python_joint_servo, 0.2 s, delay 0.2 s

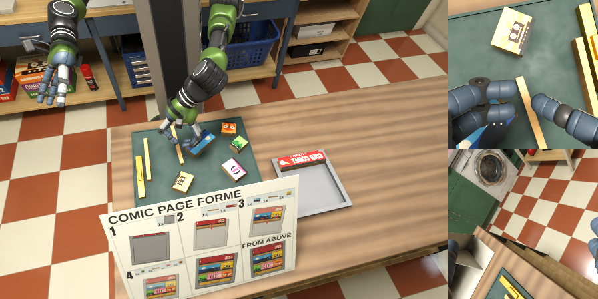R joints 0 -32 125 65 -20 73, 472 -212 257, 81 -18 -56, -51 -69 -51, 126, tips 0 -75 146, 12 74 147, -12 74 147. L joints -6 -8 100 44 -73 77, 486 103 96, 39 -7 -92, -8 -100 4, 13, tips 0 16 129, 12 -14 131, -12 -14 131. Torso joints 800. Base. Camera 966 219 794, -56 2 -83, -2 100 4
right.servo_j([0.006, -0.567, 2.188, 1.139, -0.355, 1.279])
right.gripper.move(0.126)
right.move_thumb(0.000, -0.075, 0.146)
right.move_index(0.012, 0.074, 0.147)
right.move_middle(-0.012, 0.074, 0.147)
left.servo_j([-0.098, -0.148, 1.749, 0.772, -1.270, 1.337])
left.gripper.move(0.013)
left.move_thumb(0.000, 0.016, 0.129)
left.move_index(0.012, -0.014, 0.131)
left.move_middle(-0.012, -0.014, 0.131)
torso.move(0.800)
base.move(0.000, 0.000, 0.000)

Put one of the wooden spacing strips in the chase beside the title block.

right.servo_j([0.007, -0.567, 2.188, 1.141, -0.357, 1.278])
left.servo_j([-0.392, 0.083, 1.513, 0.583, -1.172, 2.027])
left.move_thumb(0.000, 0.015, 0.130)
